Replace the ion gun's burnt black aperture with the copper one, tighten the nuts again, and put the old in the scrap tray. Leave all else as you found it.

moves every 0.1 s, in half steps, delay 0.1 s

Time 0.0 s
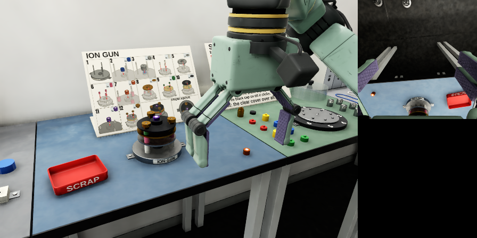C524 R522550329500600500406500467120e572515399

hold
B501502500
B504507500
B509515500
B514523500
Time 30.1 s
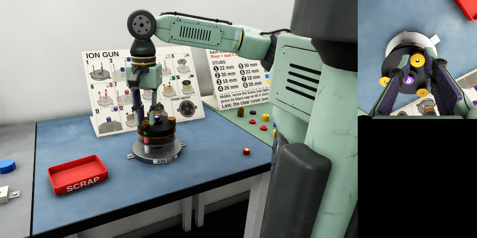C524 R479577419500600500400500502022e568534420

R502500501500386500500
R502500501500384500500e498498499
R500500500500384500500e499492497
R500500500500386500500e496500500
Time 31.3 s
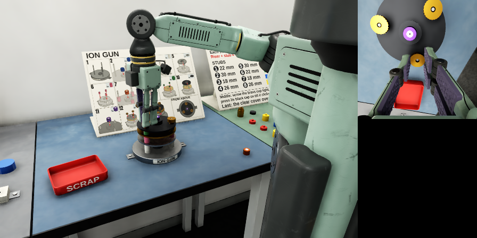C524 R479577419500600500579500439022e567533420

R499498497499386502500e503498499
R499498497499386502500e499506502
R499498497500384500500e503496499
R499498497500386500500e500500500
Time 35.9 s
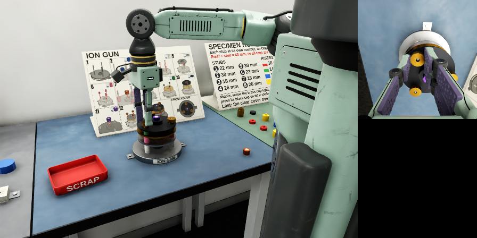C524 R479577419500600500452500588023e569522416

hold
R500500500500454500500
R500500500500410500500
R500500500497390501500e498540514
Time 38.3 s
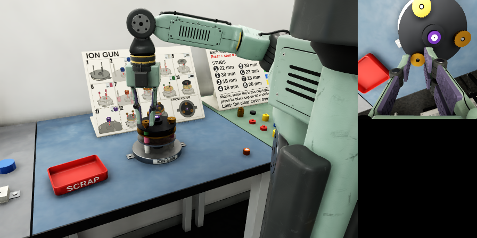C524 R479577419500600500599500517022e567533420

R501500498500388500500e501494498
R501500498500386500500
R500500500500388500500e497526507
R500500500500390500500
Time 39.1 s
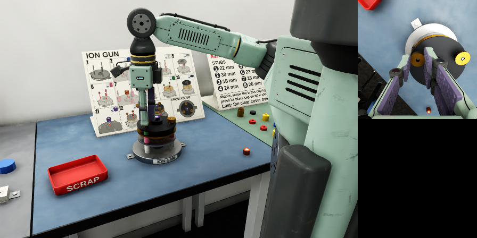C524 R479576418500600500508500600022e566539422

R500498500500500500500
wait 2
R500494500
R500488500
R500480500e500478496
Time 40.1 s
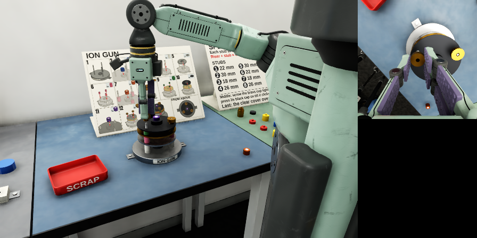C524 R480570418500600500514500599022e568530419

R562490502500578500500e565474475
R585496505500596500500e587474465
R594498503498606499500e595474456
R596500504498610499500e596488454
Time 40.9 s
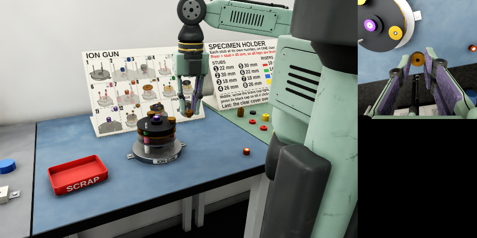C524 R511569420499600500599501511022e599523403

R547552502501610498500e544518473
R530570502500612500500e529528488
R515582500500610500500
R506586501500606500500e508530506
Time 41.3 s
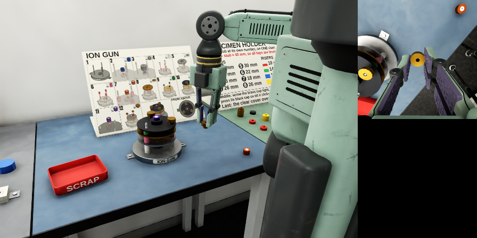C524 R522582420500600499571500429023e609525396

R503584499500600500500e502536512
R498566499500576500500
R498546499500552500500
R500526500502528501500
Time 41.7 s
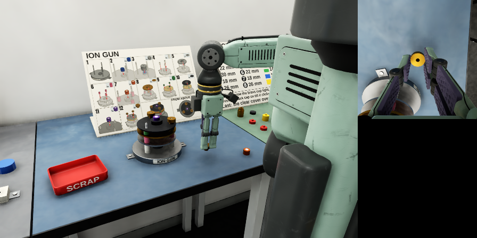C524 R522598420500600499515499401022e609531398

R502518501
R502510501
R500506500
hold
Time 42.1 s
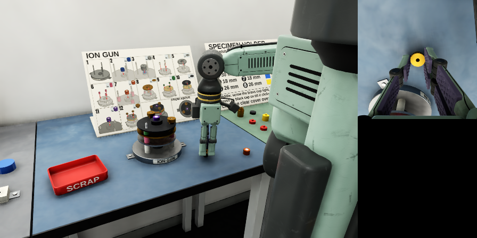C524 R522602420500600500507500400022e610532398

hold
R500502500500500500510
R500502500500500500507
hold
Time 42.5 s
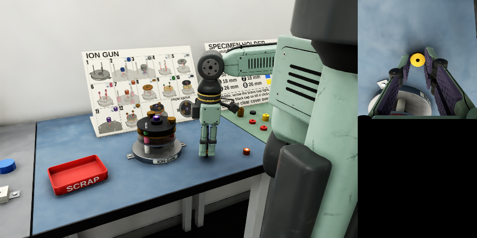C524 R522602420500600500507500400029e610532398

hold
R500498500
R500496500
R500492500
R500488500
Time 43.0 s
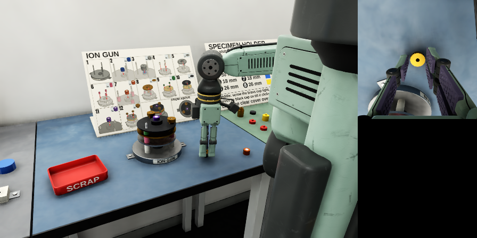C524 R522601420500600500507500400030e610531398

R500484500500506500503
R500482500500516500500
R500474500498538499500e497472492
R500458500498562499500e498484495
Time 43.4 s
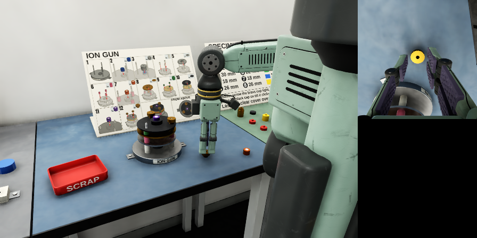C524 R522598420500600500501500400033e610530398

R499442502500582500500e498486495
R497436501500596500500e498494499
R496436500500600500500e493490501
R490442502500602500500e488486503
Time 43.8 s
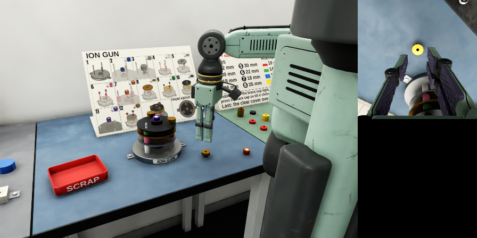C524 R522585420500600500440500420033e609526396

R482448506498602499500e479488513
R474456506498604499500e471484518
R464466509500604500500e464488524
R456476512501602498500e458490528
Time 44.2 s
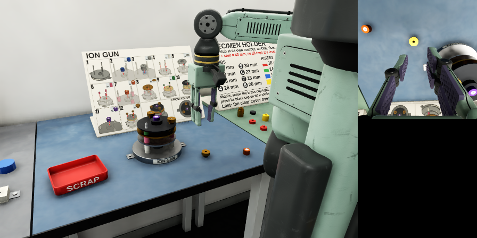C524 R518575421500600500402500482033e604523399

R448484515500604500500e450490531
R441492516500602500500e446498536
R437496517500604500500e441498536
R437502515500600500500e441506536
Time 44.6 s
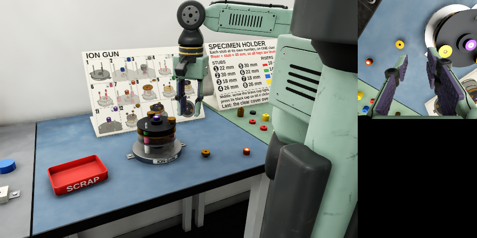C524 R506572424500600499416500554033e592522407

R447508512502590501500e453500524
R469518506502570501500
R488522503502546501500
R496520500499522502500
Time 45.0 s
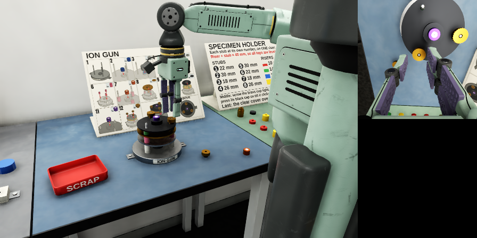C524 R497574427501600500461500592033e585521410

R500518500
R500514500
R500508500502500501479
hold
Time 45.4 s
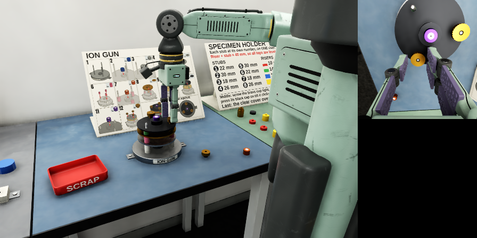C524 R497578427500600499466501594033e585522410

hold
hold
hold
hold
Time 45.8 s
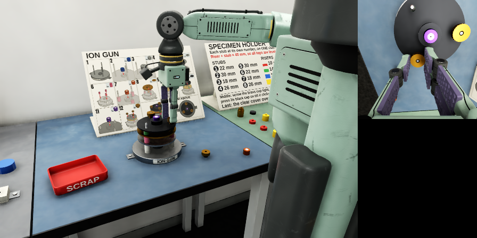C524 R496578427500600500467500594023e585522410

hold
hold
hold
hold
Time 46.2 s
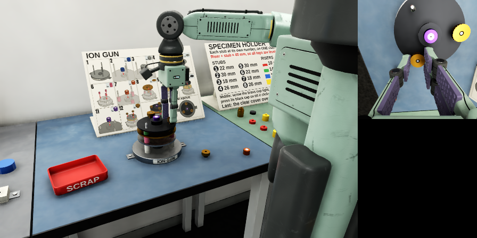C524 R496578427500600500466500594022e585522410

R502500501500454500500
R502500501500406500500e498532514
R502500501500386500500
R501500503500388500500
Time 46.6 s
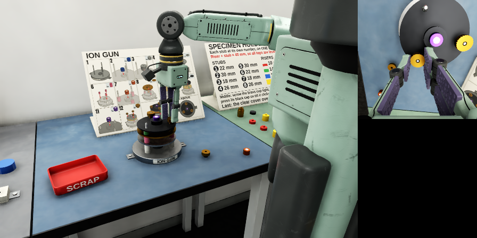C524 R497578427500600500430500571022e585528413

R501500503500386500500e495536513
R501500503500388500500
R501500503500388500500e497502501
R499500502500386500505e500498500
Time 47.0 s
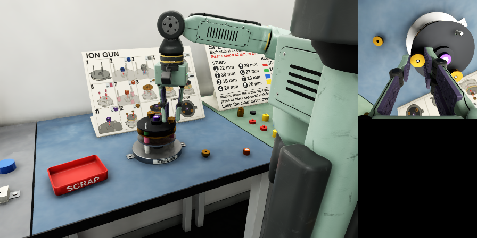C524 R497578427500600500400500497022e585534415

R499500502502386501500e499504502
R499500502500386500500e500498500
R499500502500386500500e497502501
R499500502500384500500e502490496
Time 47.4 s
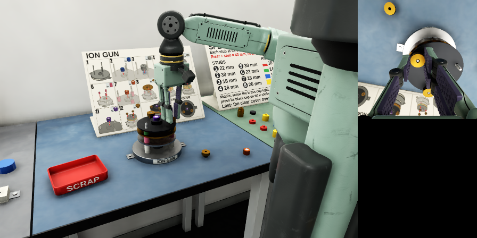C524 R497578427500600500435500424022e585534415

R497500501500386500500e500498500
R497500501500388500500e498508504
R497500501499388502500e500500500
R498500499499384502500e500502500
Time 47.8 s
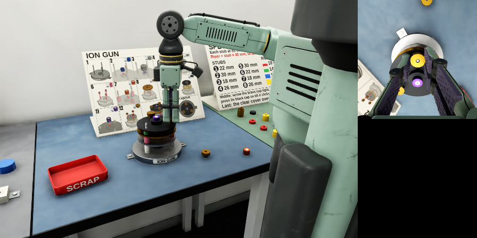C524 R497578427501600500513500401023e584534415

R498500499500386500500e501494498
R498498499500384500500e500498500
R498498499500386500500e499504502
R498498499499388502500e501496498
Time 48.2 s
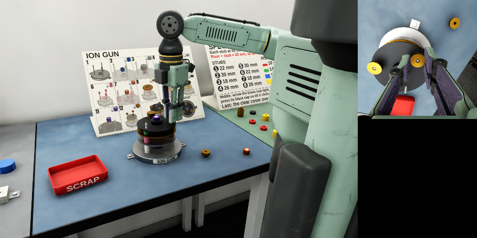C524 R497578427500600500582500443022e584534415

R499498497499386502500e500502500
R499498497500384500500e503492497
R501498498500384500500e500498500
R501498498500384500500e499506502
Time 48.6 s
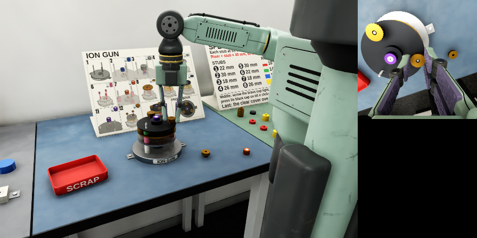C524 R496578427500600500598500522022e584533415

R501498498500384500500e501496498
R501498498500392500510e500502500
R501498498500432500507
R500500500500474500500
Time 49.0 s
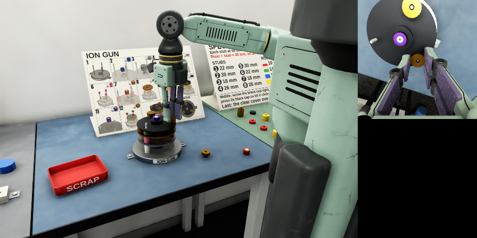C524 R496578427500600500553500585025e584535415

hold
R500500500
hold
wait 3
R500492500500546500500e503478493
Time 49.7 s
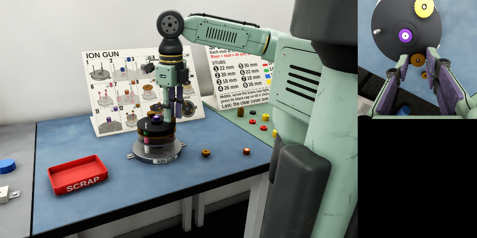C524 R496578427500600500549500587030e584535415

R500486500500592500500e503462488
R502486501500614500500e504454484
R501492503500616500500e505456483
R499498502500612500500e503458482
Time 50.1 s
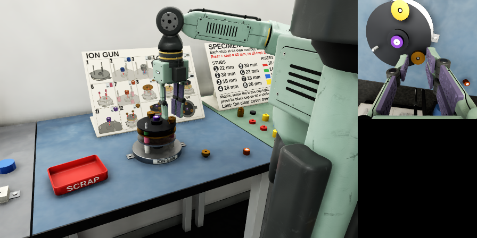C524 R497575427500600500592500540030e585526412

R500500500500612500500e502478490
R500498500500616500500e502492496
R500500500499614502500e502504501
R500500500500614500500e502502501
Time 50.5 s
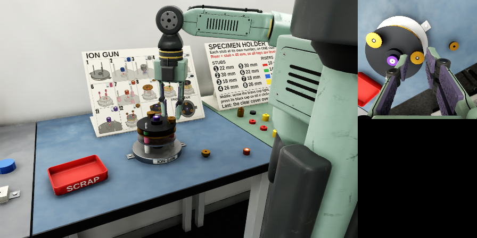C524 R497575427500600500591500460030e585523411

R500500500500614500500e499502502
R500500500500614500500e500500500
R500500500500614500500e502504501
R502500501500614500500e500500500
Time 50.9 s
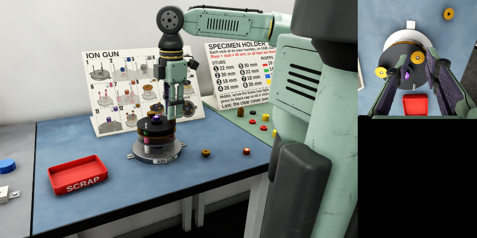C524 R497575427500600500531500405030e585524411

R500500500500614500500e500500500
R500500500500614500500e498498499
R500500500500614500500
R502500501500614500500e501498498
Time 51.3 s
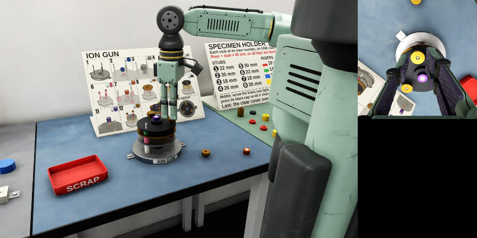C524 R497575427500600500451500413030e585522411

R503500499500616500500e500500500
R501500498500614500500e501506503
R500500500500614500500e500498500
R500500500500616500500e499504502
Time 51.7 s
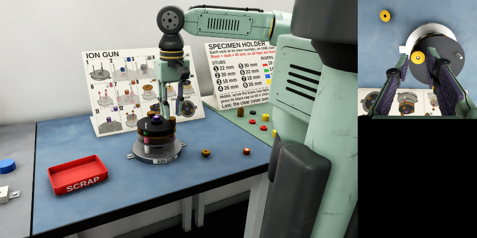C524 R497575427500600500403500478030e585523411

R500500500500614500500e500500500
R499502497500616500500e499504502
R499506497500616500500e500500500
R500512500500614500500e503510503
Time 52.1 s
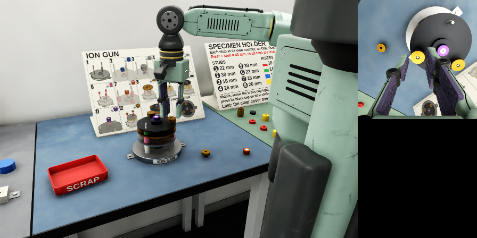C524 R497575427500600500418500557030e585523411

R500514500500608500488
R500510500500568500500
R500504500500528500500
R500500500
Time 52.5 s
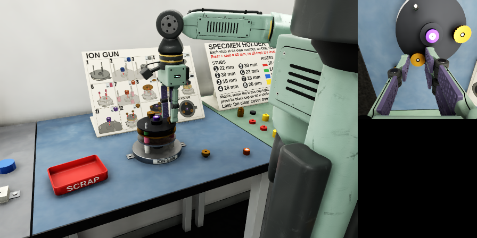C524 R497578427500600500466500594023e585523411

hold
hold
R500500500500452500500
R500500500499406502500e501536513
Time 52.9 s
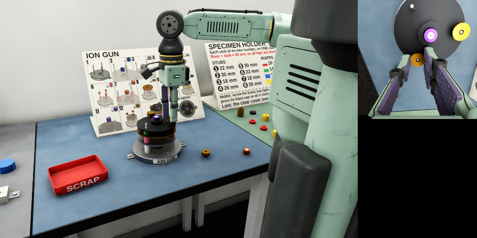C524 R497578427500600500464500593022e585524411

R500500500499388502500
R500500500500386500500
R500500500500384500500e494538515
R500500500500384500500e496524509
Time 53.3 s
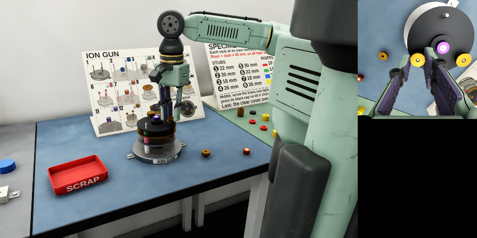C524 R497578427500600500407500537022e585533415

R500500500500388500500e500500500
R500500500500388500500e500502500
R500500500500386500500e501494498
R500500500500384500500e500500500
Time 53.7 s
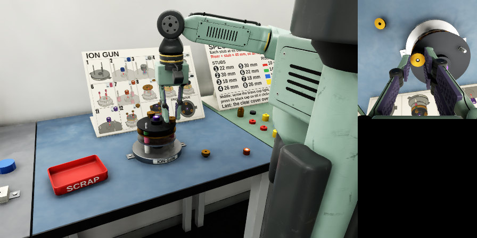C524 R497578427500600500410500457022e585533415

R500500500500386500500e499506502
R500500500498386499500e498496499
R500500500498386499500e497500501
R500500500500384500500e501494498
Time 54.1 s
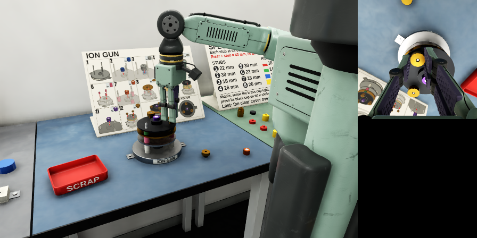C524 R497578427500600500472500404022e584533415

R500498500500386500500e500500500
R500498500500386500500e498510504
R500498500500386500500e500500500
R500498500500386500500e500500500
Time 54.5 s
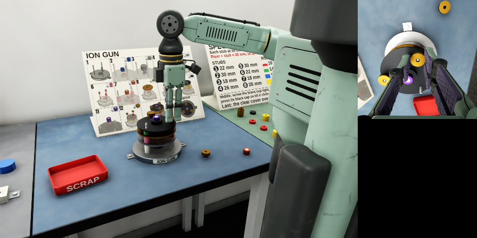C524 R496578427500600500552500415022e584534415

R500498500500386500500e501494498
R500498500500386500500e500498500
R500498500500386500500e499504502
R500498500500384500500e503498499
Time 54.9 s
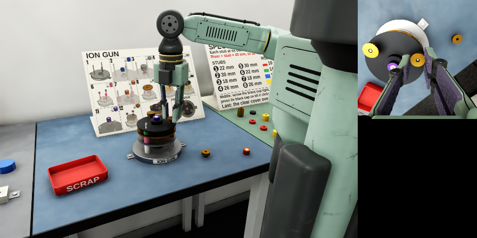C524 R496578427500600500598500482022e584534415

R500498500500388500500e500500500
R500498500500388500500e501494498
R500498500500386500500e503498499
R500498500499392502510
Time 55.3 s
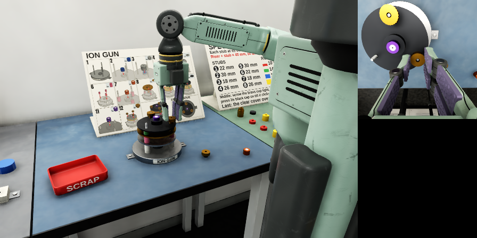C524 R496577427500600500580500560022e584533415

R500498500499434502508e500516504
R500498500500474500500
hold
hold
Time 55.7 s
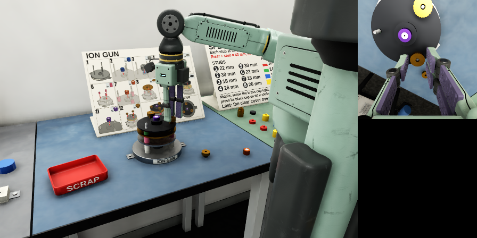C524 R497577427500600500549500587031e584535416

hold
hold
hold
R500494500500546500500
R500488500502592501500e505464487
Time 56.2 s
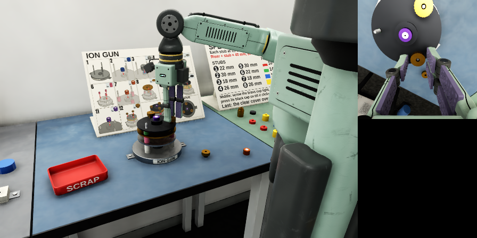C524 R497577427500600500560500580031e584534415

R500486500502610501500e505452483
R499492502500612500500e503456484
R499496502499616502500e503460484
R500500500500616500500
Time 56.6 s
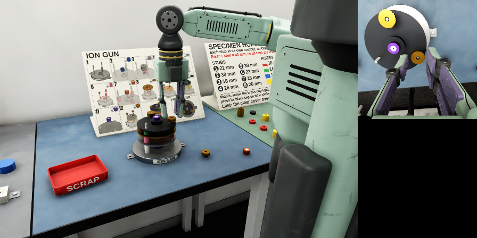C524 R496575427500600500599500512031e585525412

R500500500500616500500e502490496
R500500500500614500500
R499500502500612500500e501506503
R502500501500614500500
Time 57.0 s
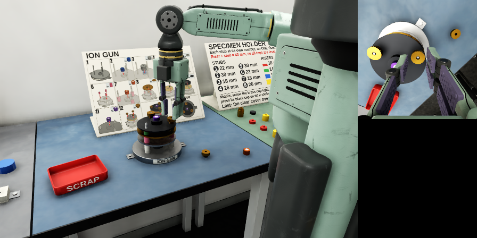C524 R496575427500600500575500434031e585523411

R500500500499616502500e502504501
R500500500500616500500
R500500500500612500500e499504502
R502500501500612500500
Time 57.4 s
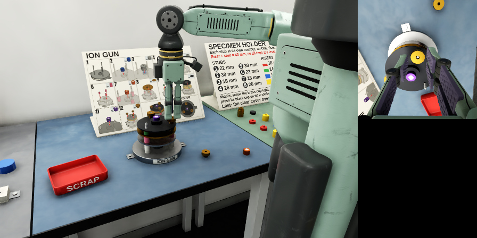C524 R496575427500600500500500400031e585523411

R503502499500612500500e501508503
R503500499500614500500
R500500500500616500500e499506502
R500500500500614500500
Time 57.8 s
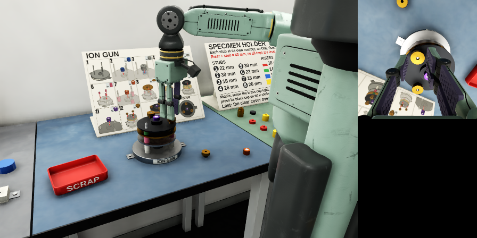C524 R497575427500600500434500425031e585523411

R500500500498614499500e501506503
R501500498500616500500
R498500499500614500500e500508504
R500500500500612500500
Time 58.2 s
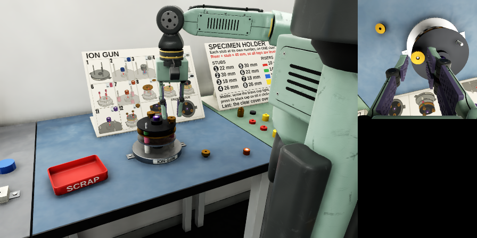C524 R497575427500600500400500509031e585523411

R500504500499614502500e501510503
R501506498500616500500
R498510499500614500500e502494496
R500514500500608500487e499504502
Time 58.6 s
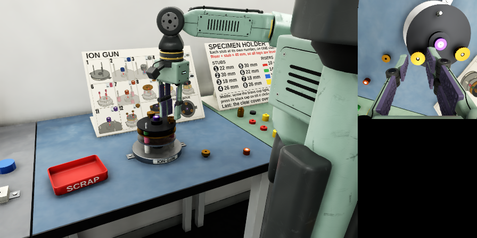C524 R497576427500600500440500580031e585522410

R500510500500568500500e502512505
R500504500500526500500
hold
hold
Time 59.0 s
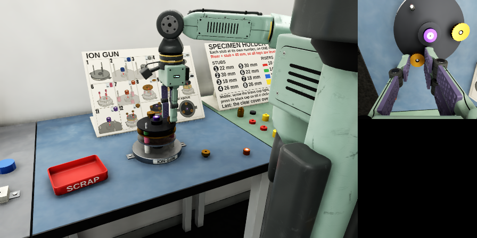C524 R497578427500600500467500594023e585524411

hold
hold
R501500498500454500500
R501500498500406500500
